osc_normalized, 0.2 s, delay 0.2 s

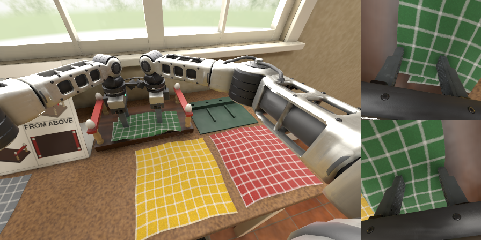R 563 -80 40, -1 0 -100, 99 -16 -1, 50. L 577 50 40, 0 0 -100, -100 8 0, 50. Base. Head -18 42. Camera 118 -26 409, 71 -23 -67, -31 -95 0

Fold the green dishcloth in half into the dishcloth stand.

[0.000, 0.000, 0.000, 0.000, 0.000, 0.000, 0.20, 0.000, 0.000, 0.000, 0.000, 0.000, 0.000, 0.20, 0.000, 0.000, 0.000, 0.000, 0.000]
